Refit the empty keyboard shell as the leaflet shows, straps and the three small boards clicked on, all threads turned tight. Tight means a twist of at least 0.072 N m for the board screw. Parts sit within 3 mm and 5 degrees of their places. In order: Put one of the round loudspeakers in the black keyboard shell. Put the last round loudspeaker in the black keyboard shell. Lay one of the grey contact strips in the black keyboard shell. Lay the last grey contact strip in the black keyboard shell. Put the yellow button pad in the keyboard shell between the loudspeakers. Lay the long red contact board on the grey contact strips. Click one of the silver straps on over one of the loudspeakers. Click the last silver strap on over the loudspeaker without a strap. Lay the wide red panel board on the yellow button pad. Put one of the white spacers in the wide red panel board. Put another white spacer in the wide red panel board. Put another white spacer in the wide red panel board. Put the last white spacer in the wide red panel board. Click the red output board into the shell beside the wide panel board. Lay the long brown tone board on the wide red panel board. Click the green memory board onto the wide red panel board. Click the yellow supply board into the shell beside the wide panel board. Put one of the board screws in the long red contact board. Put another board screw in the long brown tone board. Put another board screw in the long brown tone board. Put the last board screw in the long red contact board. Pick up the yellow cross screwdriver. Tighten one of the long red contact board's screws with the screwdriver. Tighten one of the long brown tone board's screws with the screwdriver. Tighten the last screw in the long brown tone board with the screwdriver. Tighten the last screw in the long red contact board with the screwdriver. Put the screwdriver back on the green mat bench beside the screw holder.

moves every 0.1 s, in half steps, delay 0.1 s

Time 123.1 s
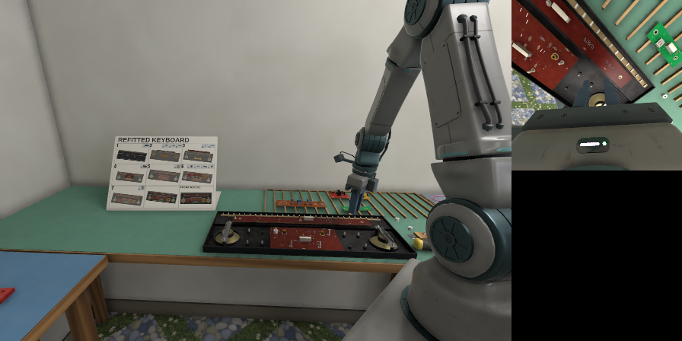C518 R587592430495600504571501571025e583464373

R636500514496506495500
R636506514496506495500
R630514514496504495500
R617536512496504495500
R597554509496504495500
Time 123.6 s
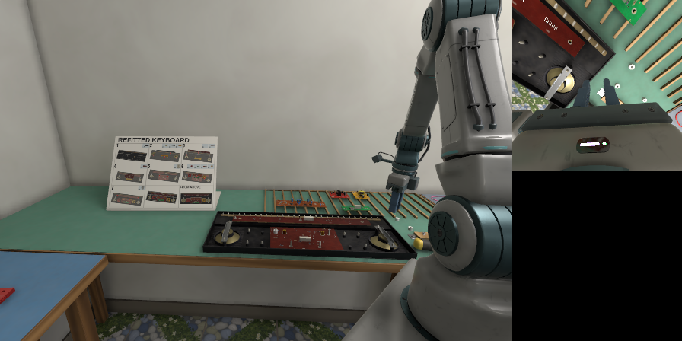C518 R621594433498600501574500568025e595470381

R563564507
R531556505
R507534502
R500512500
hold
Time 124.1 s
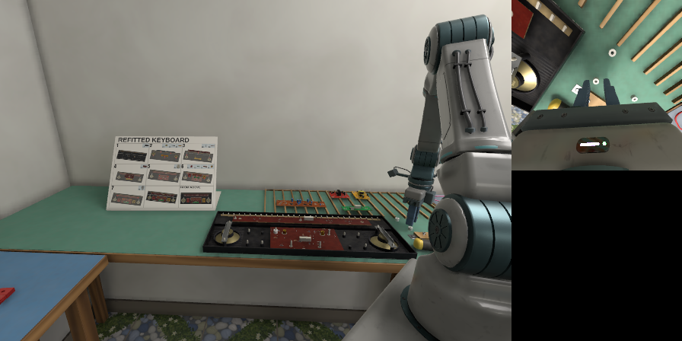C518 R632607434500600500575500567025e602477390

hold
hold
R501510497
R501520496
R501528496e503516516
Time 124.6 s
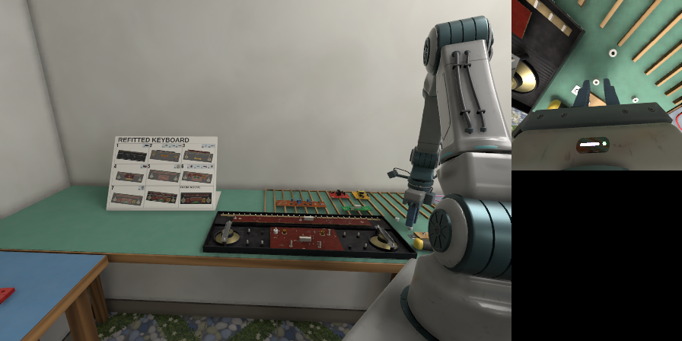C518 R632608434500600500575500567025e602478390

R499526498
R498516501
hold
hold
R500500500500500500475
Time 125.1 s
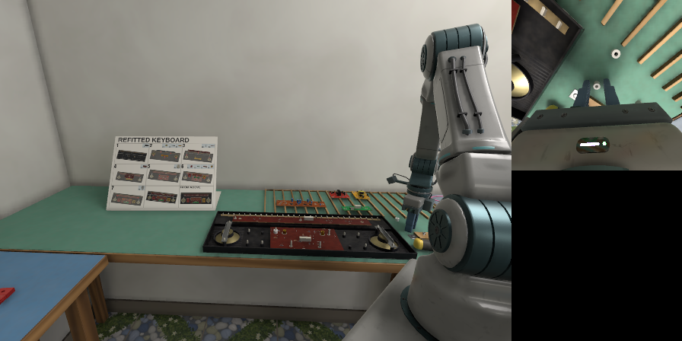C518 R632612433500600500575500567025e602480392

hold
hold
hold
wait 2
R499476498
R495452497500502500500
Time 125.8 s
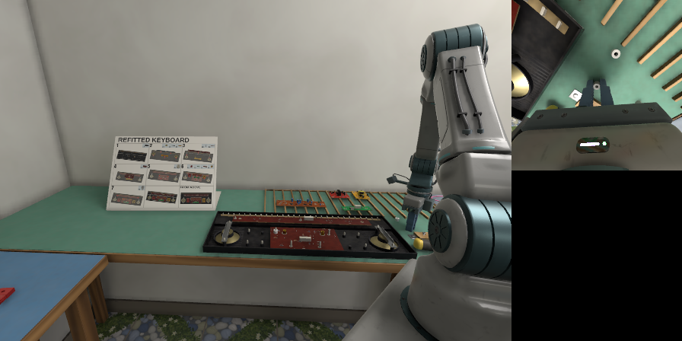C518 R632611433500600500575500567012e602479392

R474424489500506500500
R448416481500508500500
R413430469500512500500
R389456461498518501500
R376482457498520501500
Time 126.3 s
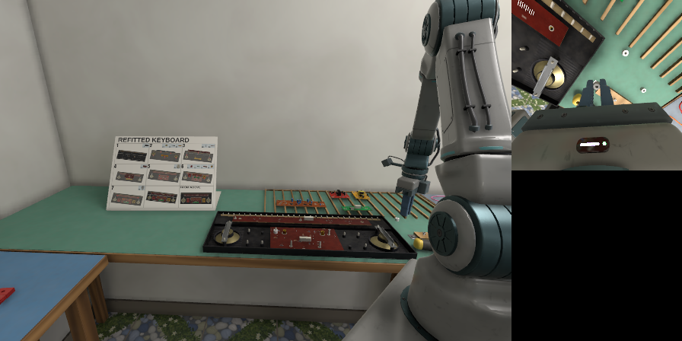C518 R617594428501600500580499560012e590467377

R373494456499520503500
R370502453501520502500
R371502455501522502500
R371502455498520501500
R371500455498520501500
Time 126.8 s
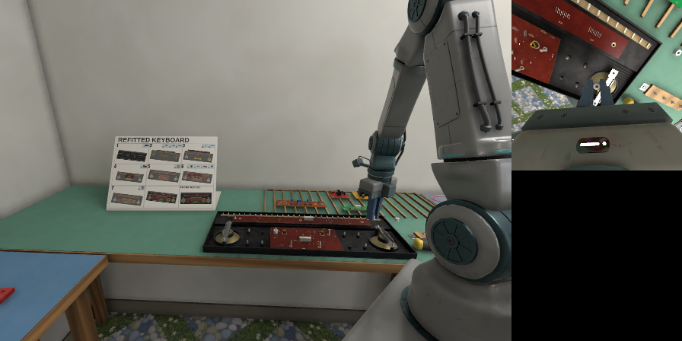C518 R584593417500600500590499544012e576462366

R371502455498520501500
R372504454501522502500
R379514456501520502500e445504479
R391526461499518503500
R422538472498512501500
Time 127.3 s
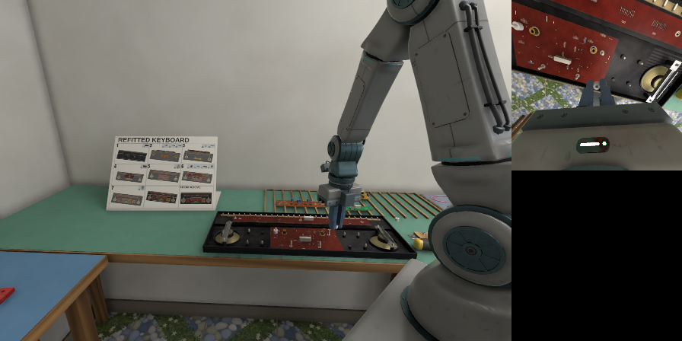C518 R554596406501600500596499529012e563462360

R456540487500508500500
R482528495
hold
hold
hold
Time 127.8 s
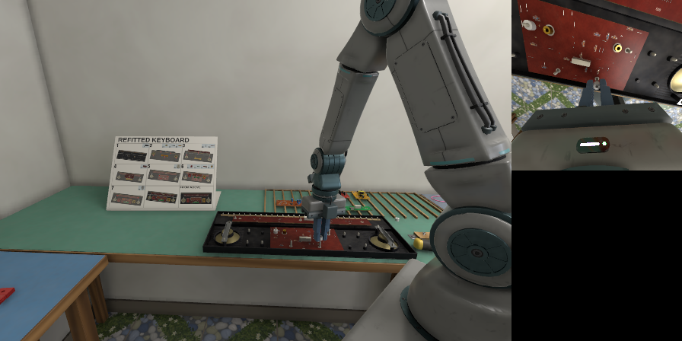C518 R548602405501600500597499525012e557465364

hold
R502508499
R502516499498500501500
R502522499
R500522500
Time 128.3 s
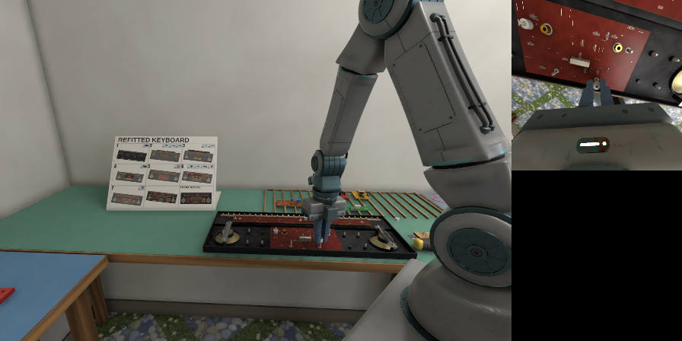C518 R548604404500600499597500525012e557466366

R500522500
R500522500
R500514500
hold
hold
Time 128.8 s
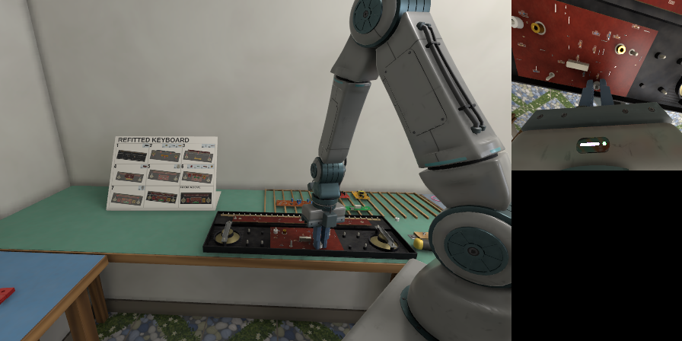C518 R548608404500600499597500525012e555468370

R500502500500500500510
R500502500500500500507
hold
hold
hold
hold
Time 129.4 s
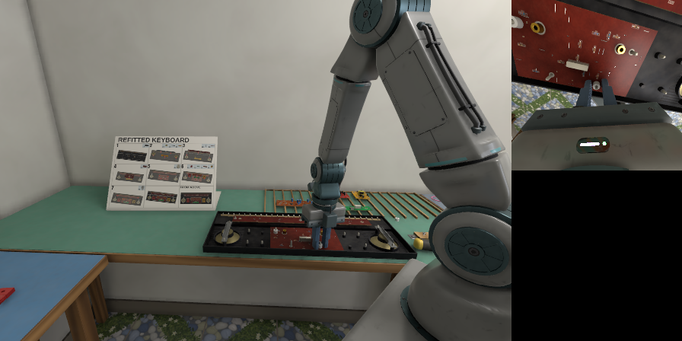C518 R548608404501600500597500525019e555468370

R500478500
R504454501
R530430509500494500500
R563426520500488500500
R596444533500482500500
R619468538500478500506
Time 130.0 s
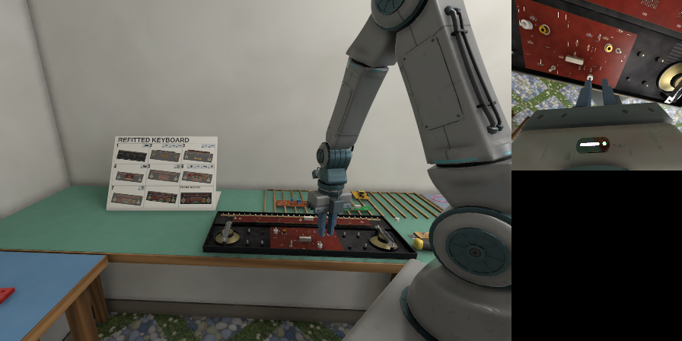C518 R556595407500600500595500530019e566461360

R628490542500476500500
R631496543500476500500
R633500542501474497500
R633500542501474497500
R632500540501474497500
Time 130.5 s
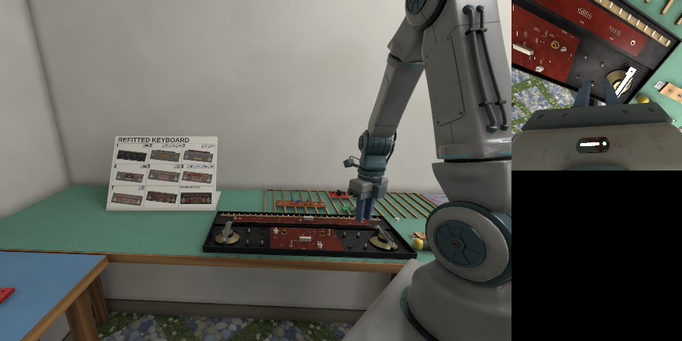C518 R588592417500600500587500550025e579462367

R631500543500474500500
R631500543500474500500
R631500543500474500500
R630498541501474497500
R630500541501474497500
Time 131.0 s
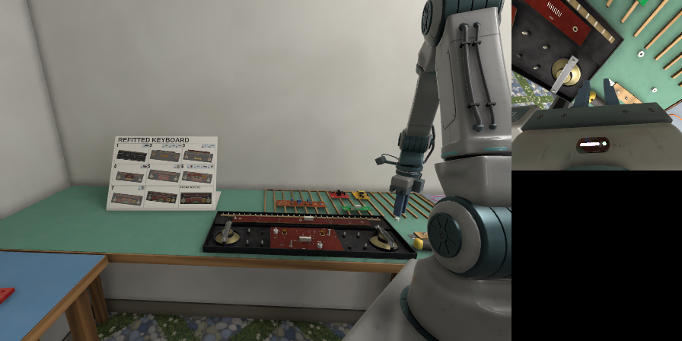C518 R621593427499600499573501568025e594468378

R628504542501476497500
R626514540500476500500
R611534534500478500500
R593554529500482500500
R557562520502490499500
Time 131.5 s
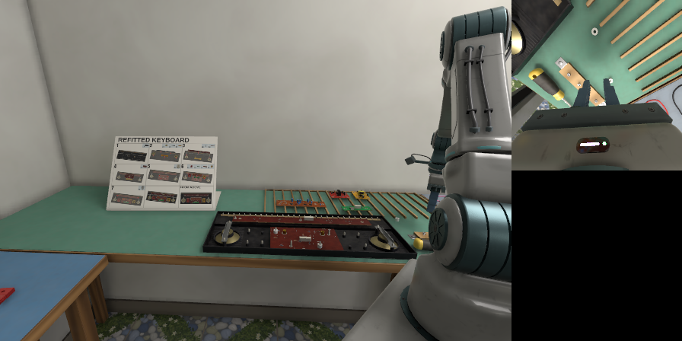C518 R652597436499600499558501581025e611479388

R528556510501496497500
R507534502501498497500
hold
hold
hold
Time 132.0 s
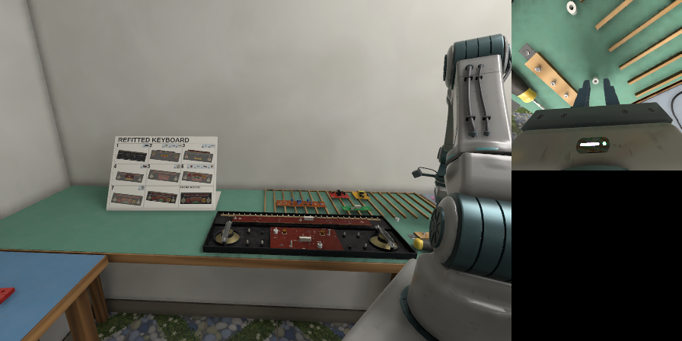C518 R658607438500600500555500584025e615484392

hold
R499512498
R499522496
R497528497
R500526500
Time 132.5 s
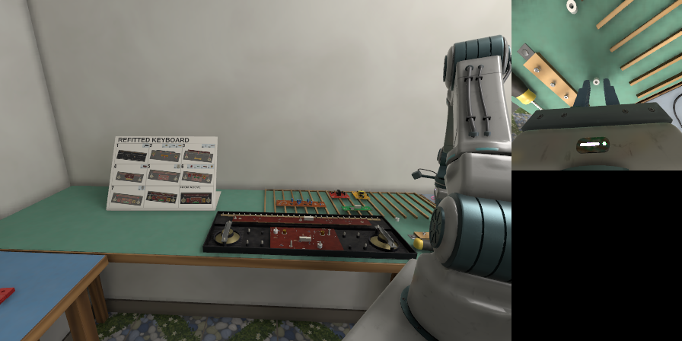C518 R657609438500600500555500583025e616486393

R500516500
R500506500
hold
R498500501500500500475
hold
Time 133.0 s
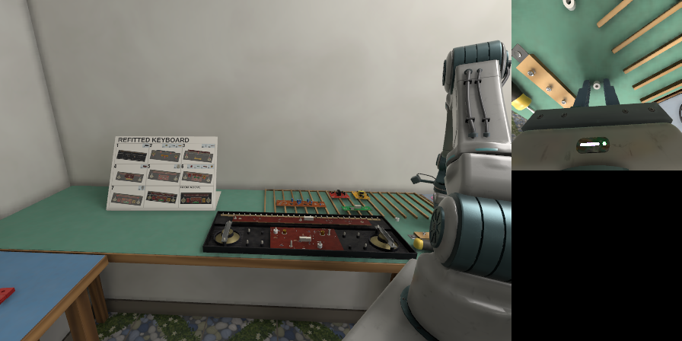C518 R657612438500600500555500583022e617487394

R500500500
hold
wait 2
R500478500
R496454499
R477426495500498500500
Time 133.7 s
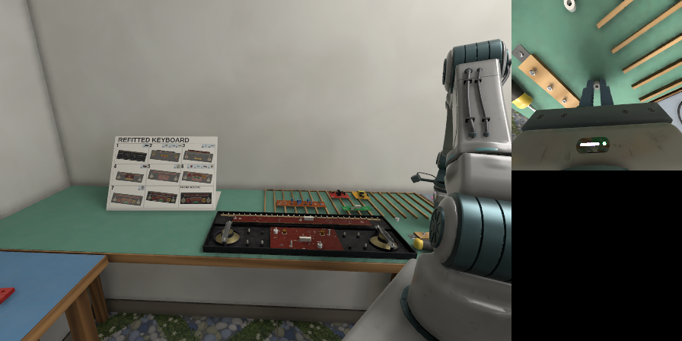C518 R657608438500600500555500583011e616485392

R450414488500496500500
R417426484500492500500
R391450480500490500500e431448459
R375478476498488501500e430458465
R369492478498488501500e436466470
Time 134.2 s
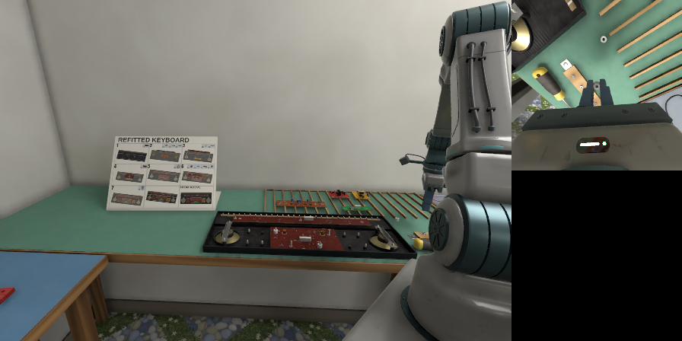C518 R636593434501600500549499587011e601471382

R369500476499488503500e443472472
R369502476501488502500
R367500477500488500500
R367500477500488500500
R368500479500488500500
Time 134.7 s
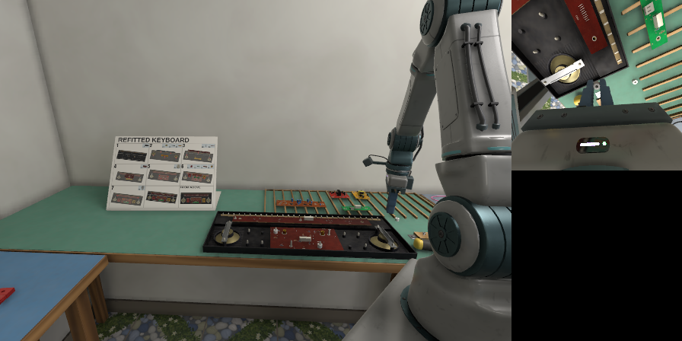C518 R603593429501600500540500592011e586465374

R369502476499488503500
R369502476499488503500
R371504476498488501500
R378514478500488500500
R389528480500490500500
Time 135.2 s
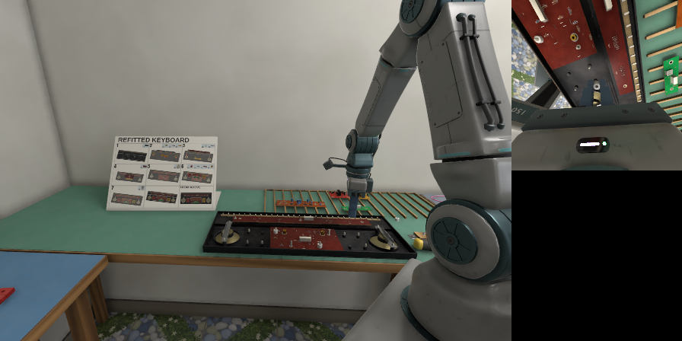C518 R570594423500600500530500595011e574464370

R422540487501492502500
R456542495
R485528498
R498510501500500500500
hold
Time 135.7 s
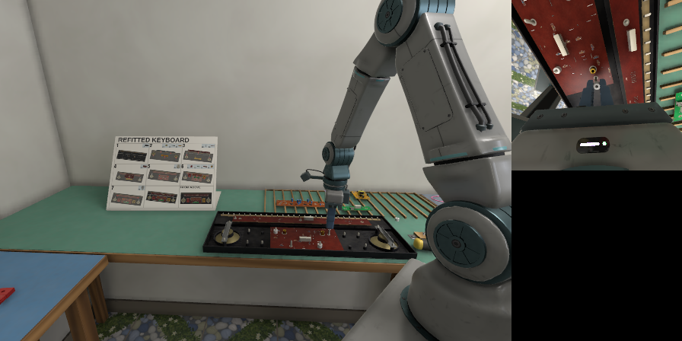C518 R559601421500600500527500596011e568467375

R500498500
hold
R500504500
R499514498499500498500
R497522499
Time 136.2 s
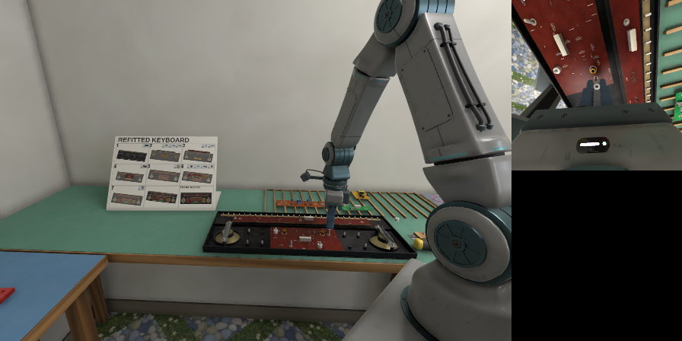C518 R559602421500600500527500596011e568468376

R496524499
R498524501
R500524500
R500520500
R500510500
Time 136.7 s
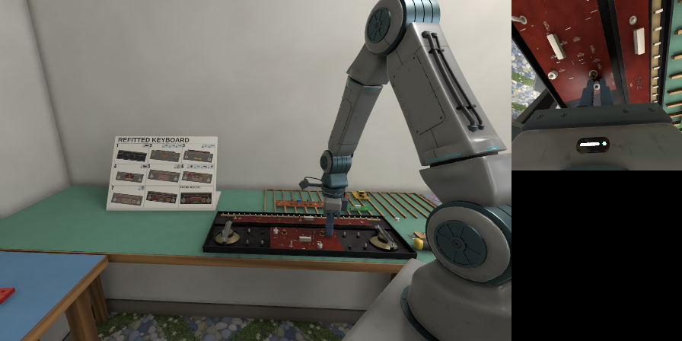C518 R559608421501600499527500596011e566471380

hold
hold
R500502500500500500510
R500502500500500500508
hold
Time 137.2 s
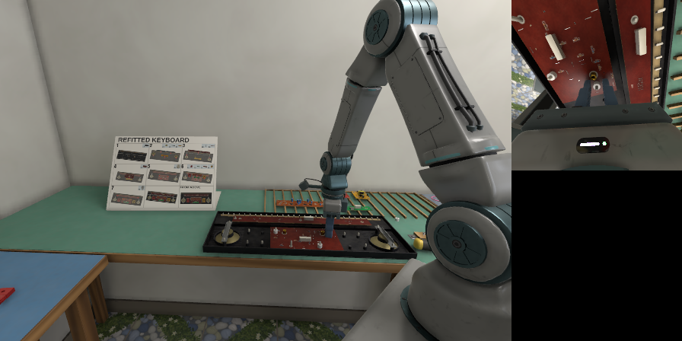C518 R559608421501600499526500596019e566471380

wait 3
R500478500
R507454502500502500500
R533434513500508500500
R567434527500516500506
R601452542500524500500
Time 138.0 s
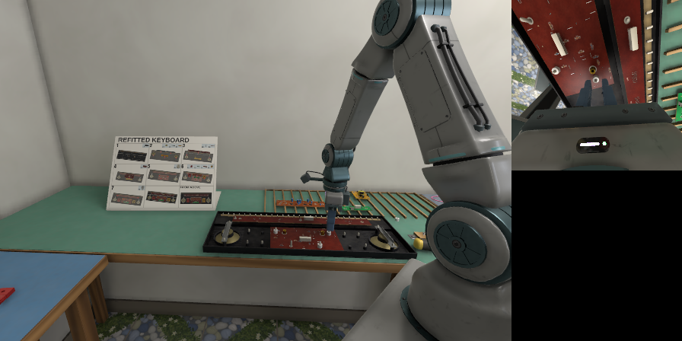C518 R563599422501600499530500595019e571466373

R617474547500528500500
R627492552500530500500
R627498552500530500500
R630500554500530500500
R627500552500530500500e540526542
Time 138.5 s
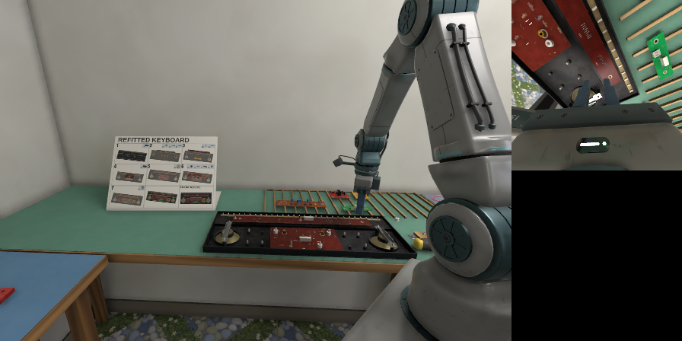C518 R593594434500600499552501585025e583468379

R627502552502528499500e541530544
R623508552502528499500
R613526546502526499500
R599546540500524500500
R563556526500516500500
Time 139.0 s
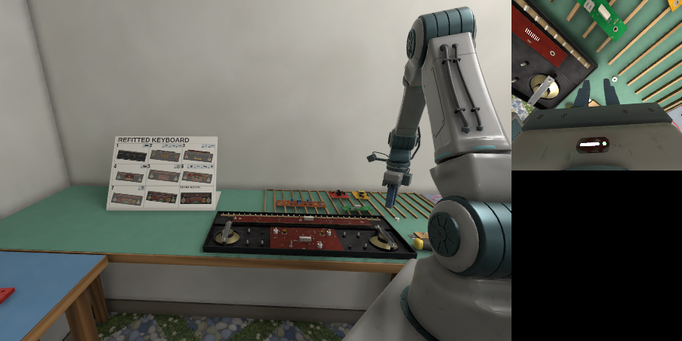C518 R623598447500600500571500570025e595478392

R529554514
R506534505
R500514500502500499500
hold
hold
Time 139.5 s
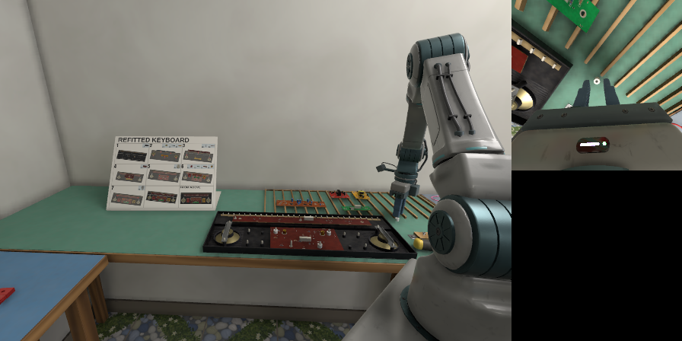C518 R630607449500600500575500566025e598483397

hold
R500510500
R500520500
R500528500
R501524502
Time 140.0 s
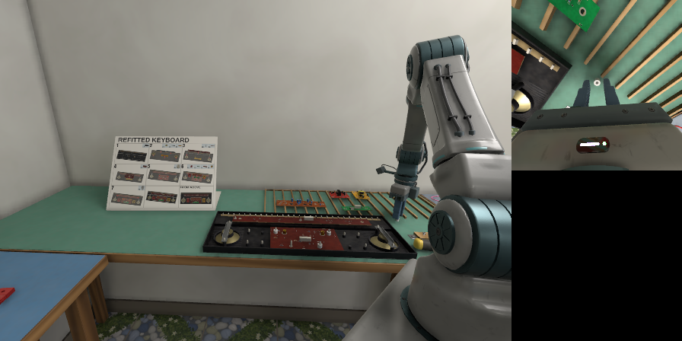C518 R630610449500600500575500566025e599485398

R500516500
R500516500500500500475
hold
hold
R496516495
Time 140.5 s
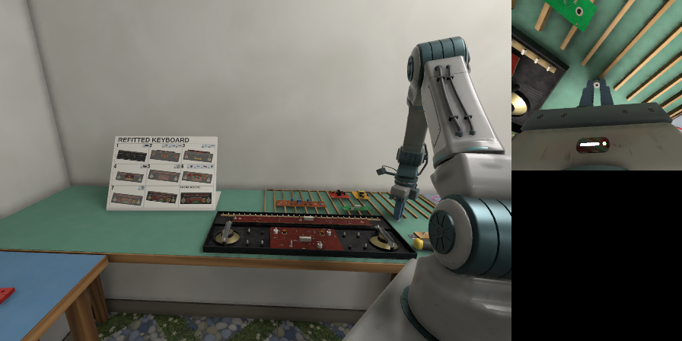C518 R630610450500600502575499566011e599485398

hold
hold
R499516498496500501514
hold
hold
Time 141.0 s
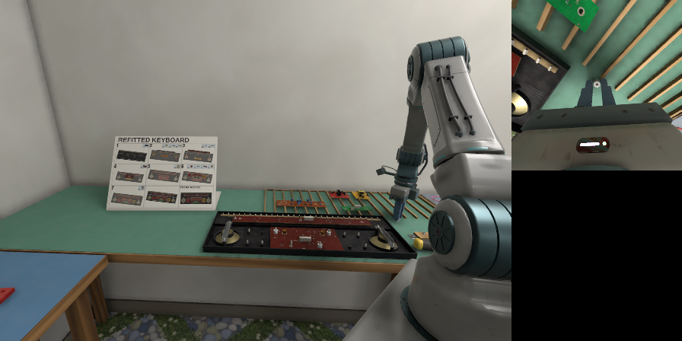C518 R629610449500600501575499567024e599485398

hold
R503512503
R503500503
R505490503
R505478503
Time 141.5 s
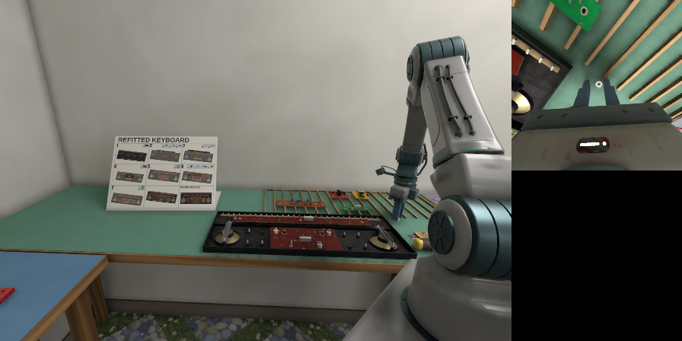C518 R630609449499600500575500566025e599484398

R500476500
hold
hold
hold
hold
R502510499
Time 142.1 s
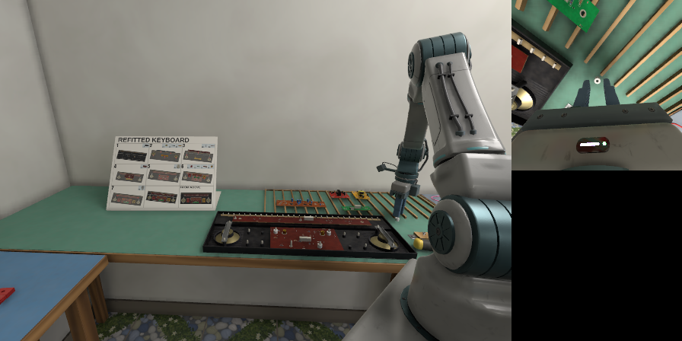C518 R630606449500600500575500566025e598483397

R503522501
R503530501
R500526500
R500516500
hold
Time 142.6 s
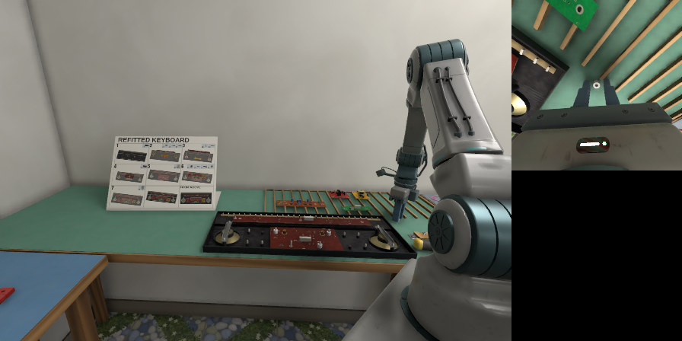C518 R630612449500600500575500566025e600486399

hold
R499500498499500498475
hold
R500500500
hold
